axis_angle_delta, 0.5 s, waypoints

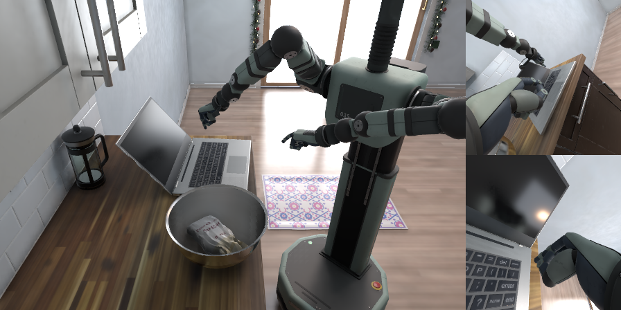R 360 -484 92, 1 -9 -100, 18 -98 9, 0, tips 18 37 67, 15 39 104, 5 37 62, -8 34 55. L 313 -94 133, 6 -33 -94, -17 93 -34, 0, tips 27 -66 79, 24 -92 102, 4 -34 54, -8 -31 49. Camera 1113 426 734, -59 -59 -55, -71 70 0

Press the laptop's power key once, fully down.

right position: -1.8 2.1 5.8; rotation: 0.02 0.16 0.99 0.5; thumb: 0.0 0.0 0.0; index: -0.1 0.0 0.0; middle: 0.0 0.0 0.1; ring: 0.0 0.0 0.0
left position: 0.0 0.0 0.0; thumb: 0.0 0.0 0.0; index: 0.0 0.0 0.0; middle: 0.0 0.0 0.0; ring: 0.0 0.0 0.0
